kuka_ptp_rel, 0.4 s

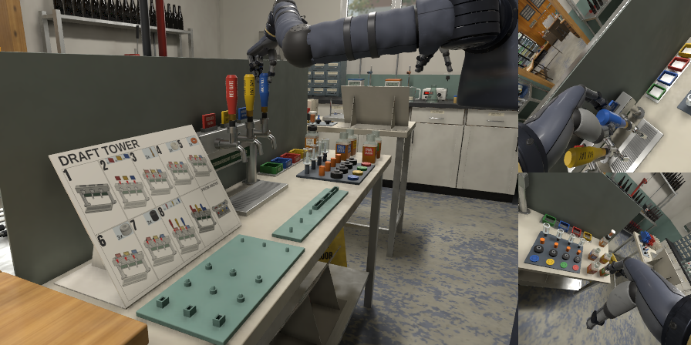R joints 109 94 -87 129 -99 77 -144, 420 -380 1225, 0 0 -100, 100 0 0, 96, tips 15 -12 123, 21 106 124, 4 106 125, -13 107 122, -28 104 102. L joints 79 30 -58 75 50 -85 39, 698 191 1197, -2 -1 -100, -100 -5 2, 24, tips 16 -26 124, 24 -65 125, 6 -66 125, -10 -41 58, -21 -41 52. Torso joints 822. Base. Camera -282 1060 1233, 73 -63 -26, -65 -76 0

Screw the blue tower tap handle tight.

R: PTP_REL {A1 -0.09, A2 -0.05, A3 -0.11, A4 -0.10, A5 -0.09, A6 -0.14, A7 -0.03}
L: PTP_REL {A1 0.40, A2 -2.06, A3 6.19, A4 -15.97, A5 24.51, A6 3.28, A7 -55.51}
L: GRIP(9.9)
L: SET_ring({ring_x 0.1, ring_y -0.8, ring_z -1.0})
L: SET_little({little_x -0.3, little_y -0.9, little_z -0.7})
